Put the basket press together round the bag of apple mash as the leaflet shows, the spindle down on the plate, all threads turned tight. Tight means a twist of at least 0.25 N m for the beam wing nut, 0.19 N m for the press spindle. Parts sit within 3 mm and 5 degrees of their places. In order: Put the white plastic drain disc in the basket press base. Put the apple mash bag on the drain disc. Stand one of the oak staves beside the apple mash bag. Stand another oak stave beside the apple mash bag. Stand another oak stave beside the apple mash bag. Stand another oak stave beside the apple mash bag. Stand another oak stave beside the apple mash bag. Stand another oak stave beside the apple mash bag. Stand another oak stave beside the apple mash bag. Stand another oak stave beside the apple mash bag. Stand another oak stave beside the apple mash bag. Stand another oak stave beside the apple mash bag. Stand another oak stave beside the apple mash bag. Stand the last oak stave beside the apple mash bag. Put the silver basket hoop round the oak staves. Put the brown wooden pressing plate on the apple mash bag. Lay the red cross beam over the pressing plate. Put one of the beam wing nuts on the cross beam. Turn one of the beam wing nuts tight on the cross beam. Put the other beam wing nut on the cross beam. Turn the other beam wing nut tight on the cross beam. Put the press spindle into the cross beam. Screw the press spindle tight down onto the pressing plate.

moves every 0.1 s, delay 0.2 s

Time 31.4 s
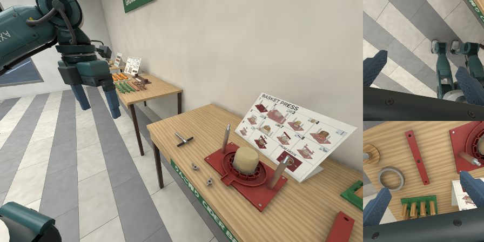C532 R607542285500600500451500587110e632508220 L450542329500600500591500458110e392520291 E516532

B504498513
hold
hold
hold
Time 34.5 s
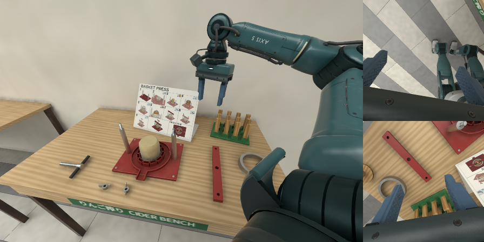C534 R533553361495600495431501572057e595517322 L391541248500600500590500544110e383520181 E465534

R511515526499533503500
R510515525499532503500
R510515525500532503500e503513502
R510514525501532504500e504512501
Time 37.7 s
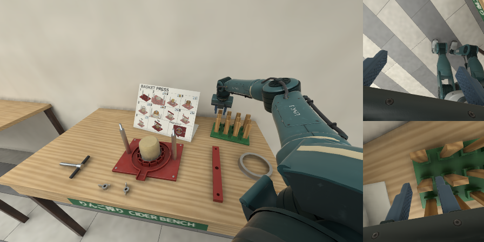C534 R566606425512594532594500466039e576537337 L391541248500600500590500544110e383520181 E465534

R500503500501501500500
hold
R500499500500500500473
hold
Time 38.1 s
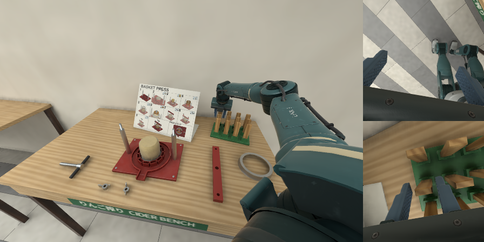C534 R566608425512594533594500465039e576538337 L391541248500600500590500544110e383520181 E465534

hold
hold
hold
hold
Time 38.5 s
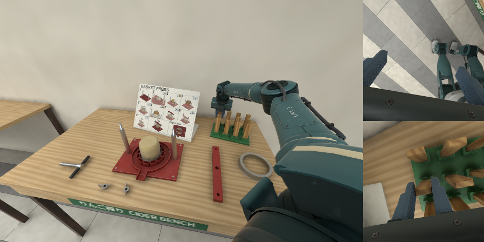C534 R566608425512594532594500465024e576538337 L391541248500600500590500544110e383520181 E465534

R500498500
R500488500
R500475500
R500462500
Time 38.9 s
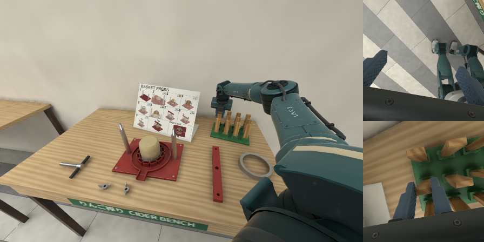C534 R566606425512594532594500465024e576537336 L391541248500600500590500544110e383520180 E465534

R499454499500501500500
R494450496500502500500
R486452491500504500500
R473465482500507499500
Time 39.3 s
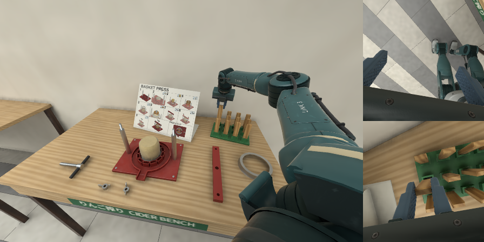C534 R565587425512594532593501464024e579530335 L391541248500600500590500544110e383520181 E465534

R462480475499510499500
R456490472499512500500
R454494471500513500500
R453495470500514500500
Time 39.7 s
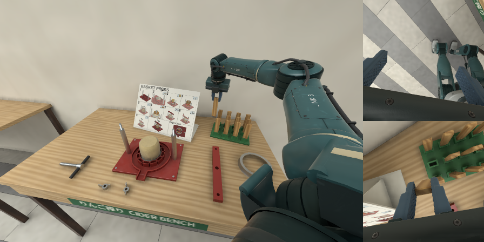C534 R550577415517594530587500451024e578524334 L391541248500600500590500544110e383520181 E465534

R453495470499515500500
R454495470499516501500
R454496470500516500500
R454496469500516500500
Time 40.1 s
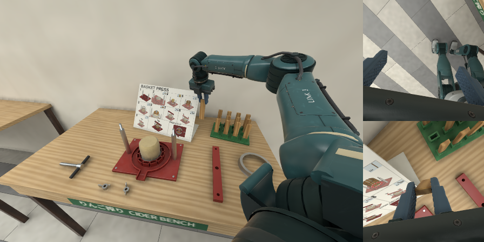C534 R528574401524594525573500431024e571520335 L391541248500600500590500544110e383520181 E465534

R454495470499516500500
R453495470499515501500
R453495470500515501500
R453495470500514500500e461491498
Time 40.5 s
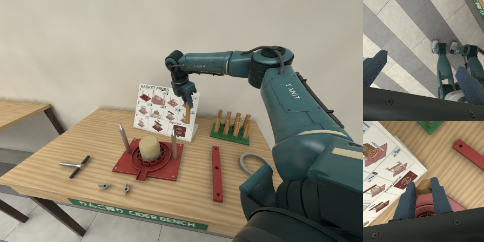C534 R510572389528594520557500418024e557517337 L391541248500600500590500544110e383520181 E465534

R454496470500512500500e458488495
R456498472500510500500
R461502475500509500500
R474510483
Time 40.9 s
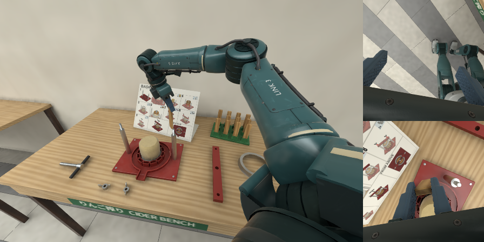C534 R490570377532594514541500409024e540513336 L391541248500600500590500544110e383520181 E465534

R488516493500502500500
R497512499
R500505500
R500500500500500501500
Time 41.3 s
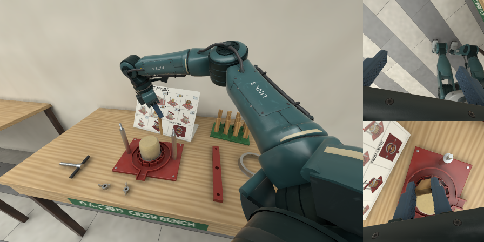C534 R483575372532594513536500407024e533515335 L391541248500600500590500544110e383520181 E465534

hold
hold
hold
R499510502499500500500
R498520504
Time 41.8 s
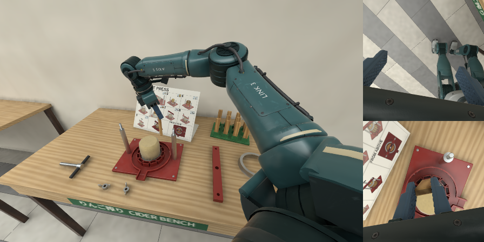C534 R483575372532594513536500407024e534515335 L391541248500600500590500544110e383520181 E465534

R499529503
R499533501
R500536500
R500534500
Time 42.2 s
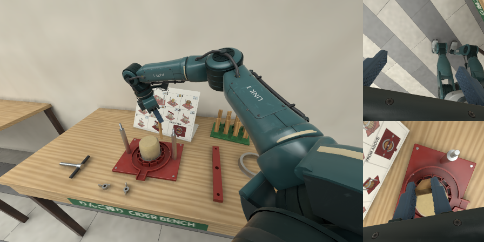C534 R482586373532594512536499407024e532521337 L391541248500600500590500544110e383520181 E465534

R500529500
R500522500
R500512500
hold
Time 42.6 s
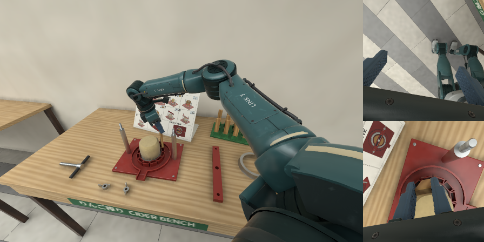C534 R482598373532594512536499407024e531527338 L391541248500600500590500544110e383520181 E465534

hold
hold
R501502500500501500500
R501504500
R501505500
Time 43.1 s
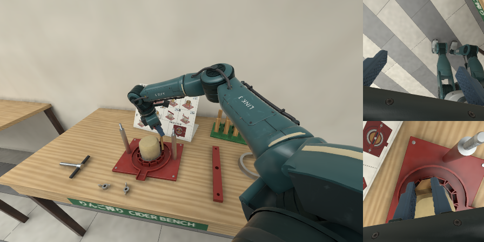C534 R482600373532594512536500407024e531527338 L391541248500600500590500544110e383520181 E465534

R500504500
R500504499
R500505499501500500500
R500506500
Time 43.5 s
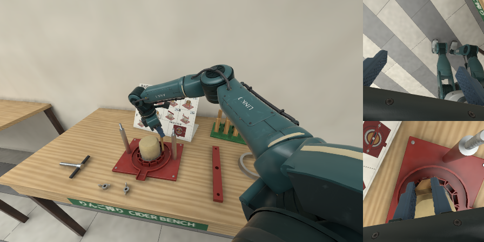C534 R483602373532594512535500406024e531528338 L391541248500600500590500544110e383520181 E465534

R500505500
R500504500
R500505500
R500505500
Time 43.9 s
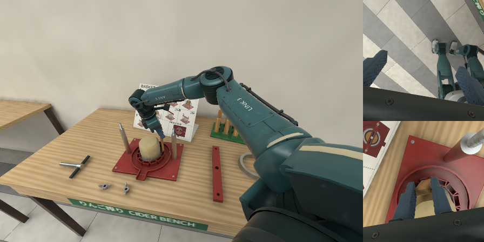C534 R483604373532594512535500406024e531529338 L391541248500600500590500544110e383520181 E465534

R500505500
R500505500
R500504500
R500502500
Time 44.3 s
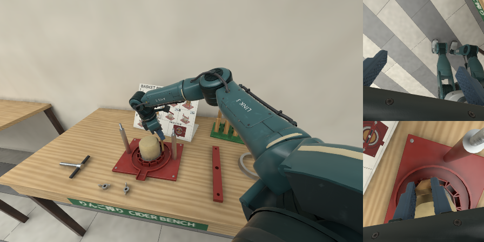C534 R483606373532594512535500406024e530531338 L391541248500600500590500544110e383520181 E465534

hold
hold
R499500500500500500513
hold
hold
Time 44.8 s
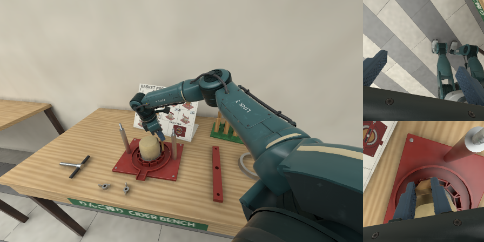C534 R483607373532594512535500406024e530531338 L391541248500600500590500544110e383520181 E465534

hold
R500494500
R500483500
R506474503500499500500
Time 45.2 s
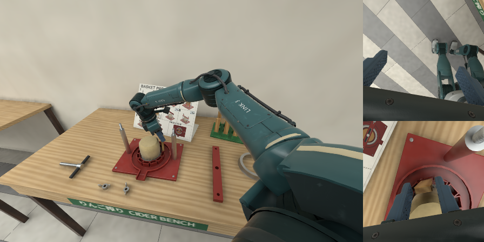C534 R482606373532594512535500406037e530531338 L391541248500600500590500544110e383520181 E465534

R517471508499497500500
R529476514499495500503
R540484519500492501500e537487503
R545491522500490501500
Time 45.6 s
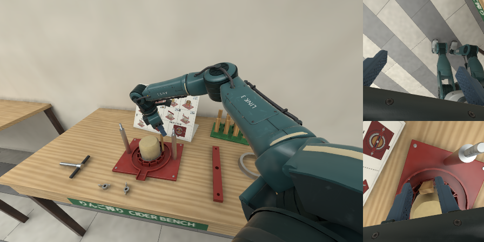C534 R489595376531594513539500408040e538525339 L391541248500600500590500544110e383520181 E465534

R547495523499489501500
R547499524499488501500
R547500524499487501500
R547501523499487501500
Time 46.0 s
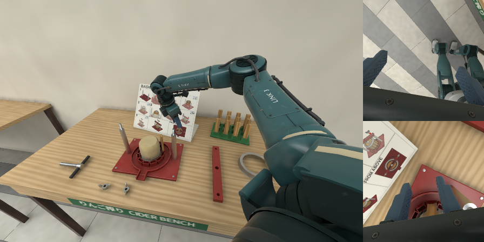C534 R506593385527595517552500414040e556523339 L391541248500600500590500544110e383520181 E465534

R547501523499486501500
R547500523500486501500e536512493
R547500523500486501500
R547501523499486500500
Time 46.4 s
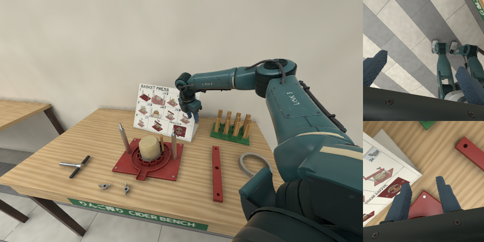C534 R530593396521595521570500429040e573526336 L391541248500600500590500544110e383520181 E465534

R546500523499486500500
R546500523499486501500
R546501523499487501500
R547502523499488500500
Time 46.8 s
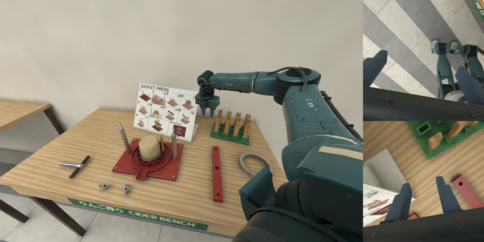C534 R547593405516596523582500442040e584530332 L391541248500600500590500544110e383520181 E465534

R547502523499489500500
R545504522499490500500
R541507520500491500500
R531510515500493500500
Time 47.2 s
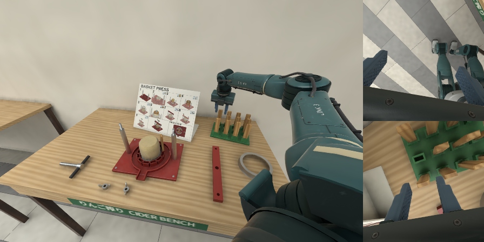C534 R568594414511597523590500457040e586533332 L391541248500600500590500544110e383520181 E465534

R518514509
R506513504
hold
R500501500
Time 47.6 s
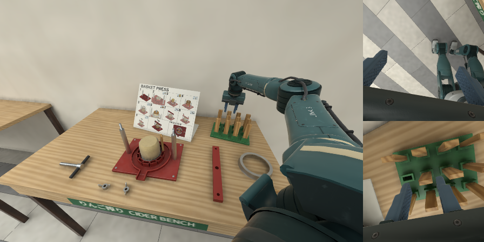C534 R579600420509597524594500465040e584537333 L391541248500600500590500544110e383520181 E465534

hold
hold
R500508501
R500516501
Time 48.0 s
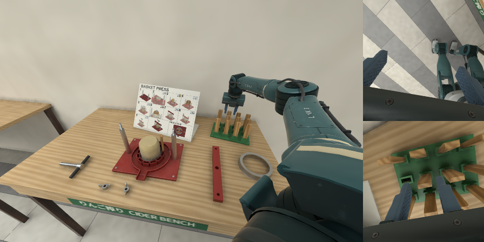C534 R579600420509597524594500465040e584537333 L391541248500600500590500544110e383520181 E465534

R500520500500499501500e497505502
R500517500501499501472e499503502
R500510500
hold
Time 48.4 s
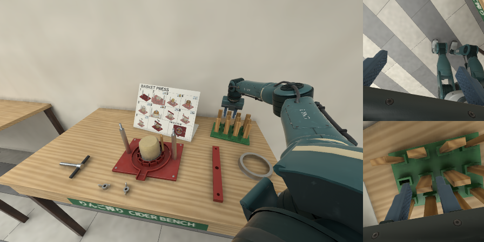C534 R579608420509597525594501466033e583539334 L391541248500600500590500544110e383520181 E465534

hold
hold
hold
R500498500
R500488500
